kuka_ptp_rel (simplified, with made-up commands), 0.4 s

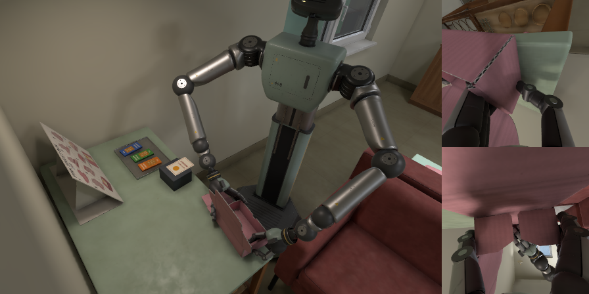R joints 64 38 -116 90 5 1 -27, 544 -17 825, 34 75 -57, -91 41 -1, 126, tips 0 -79 143, 23 78 145, 0 78 143, -23 79 144. L joints 65 41 -104 72 -19 15 0, 634 154 811, 30 -62 -73, 60 72 -36, 3, tips 0 9 142, 23 -12 145, 0 -12 146, -23 -12 146. Torso joints 814. Base. Camera 1219 288 1824, -66 -37 -65, -53 84 7

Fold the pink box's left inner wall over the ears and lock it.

R: PTP_REL {A1 -0.05, A2 -0.18, A3 0.05, A4 -0.35, A5 -0.08, A6 0.18, A7 0.10}
R: SET_middle({middle_x 0.0, middle_y -0.7, middle_z 1.5})
L: PTP_REL {A1 -1.25, A2 -0.12, A3 0.28, A4 -0.84, A5 1.93, A6 0.52, A7 -1.03}
L: GRIP(0.0)
L: SET_thumb({thumb_x 0.0, thumb_y -3.5, thumb_z -3.8})
L: SET_index({index_x 0.0, index_y -1.9, index_z 0.7})
L: SET_middle({middle_x 0.0, middle_y -3.7, middle_z 1.0})
L: SET_ring({ring_x 0.0, ring_y -3.7, ring_z 2.0})
